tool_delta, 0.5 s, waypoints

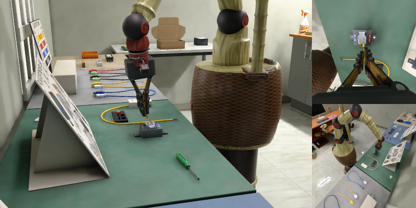R -42 342 1089, 7 99 12, -96 11 -27, 0. Base. Camera 419, 0 29 96, 100 1 0

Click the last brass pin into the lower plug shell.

R505497504500500507501 B500500500
